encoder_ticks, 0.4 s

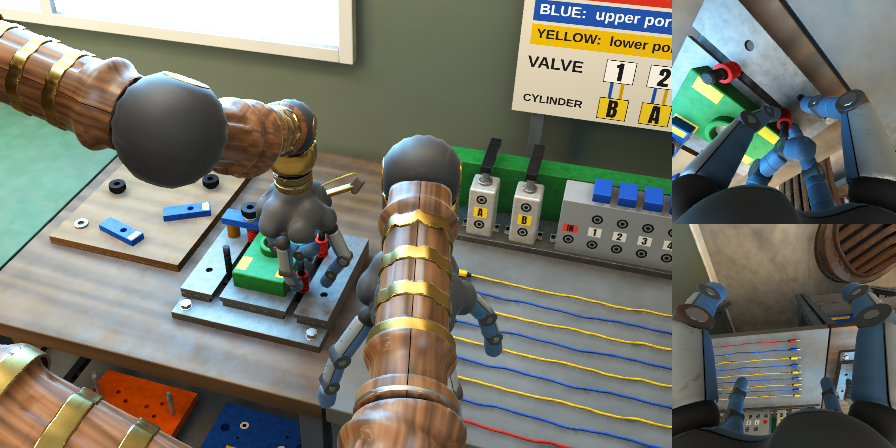R joints 46 67 -90 111 68 -98 -27, 621 -163 223, 0 0 -100, 0 100 0, 195, tips 0 -110 179, 109 0 179, 0 109 179, -109 0 179. L joints -51 83 122 107 -72 -62 78, 594 222 76, 0 0 -100, 77 -63 0, 0, tips 0 45 179, 19 -1 184, 0 26 113, -19 0 184. Torso joints 515. Base. Camera 328 -757 952, 25 75 -61, 94 -34 -3
2575,2808,1023,3309,2821,934,1741,195,0,-110,179,109,0,179,0,109,179,-109,0,179,1473,2993,3438,3262,1231,1348,2934,0,0,45,179,19,-1,184,0,26,113,-19,0,184,515,0,0,2048

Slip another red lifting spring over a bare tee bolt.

2575,2808,1023,3309,2822,933,1741,195,0,-110,179,109,0,179,0,109,179,-109,0,179,1476,2996,3446,3262,1232,1358,2928,0,0,45,179,12,-1,181,0,26,114,-11,0,180,515,0,0,2048
